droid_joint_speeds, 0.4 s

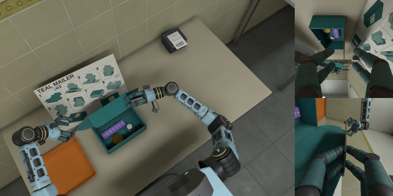R joints 28 37 -23 94 125 -53 -86, 549 -91 219, 29 96 3, -24 4 97, 0, tips 18 -3 131, 19 10 131, -19 8 130, -19 -6 130. L joints 81 38 -57 56 110 -95 -159, 592 192 235, 0 -69 -73, 100 -1 0, 38, tips 18 27 131, 19 -27 131, -19 -27 131, -19 27 131. Torso joints 627. Base. Camera 111 98 1331, 33 -23 -92, -58 -81 -1

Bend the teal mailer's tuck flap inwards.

[0.27, 0.32, -0.30, 0.16, 0.09, 0.17, 1.33, 1.00, 0.000, 0.000, 0.000, 0.000, 0.000, 0.000, 0.000, 0.000, 0.000, 0.000, 0.000, 0.000, 0.00, 0.01, 0.00, 0.01, 0.00, 0.00, 0.00, 0.66, 0.000, 0.000, 0.000, 0.000, 0.000, 0.000, 0.000, 0.000, 0.000, 0.000, 0.000, 0.000, 0.000, 0.000, 0.000, 0.000]
